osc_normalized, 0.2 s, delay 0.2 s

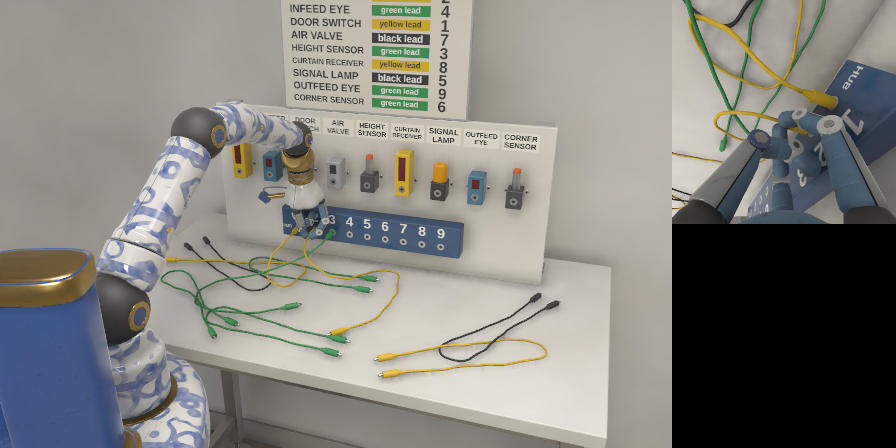R 602 -277 89, 12 -7 -99, 89 -44 14, 13, tips 0 28 100, 7 -3 141, -7 -2 141. Base. Camera -869 -381 781, 91 2 -41, 2 -100 -2

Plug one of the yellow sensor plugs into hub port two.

[0.000, -0.002, -0.001, 0.000, 0.000, 0.000, 0.83, 0.000, 0.000, 0.000, 0.000, 0.000, 0.000, 0.000, 0.000, 0.000, 0.000, 0.000, 0.000]
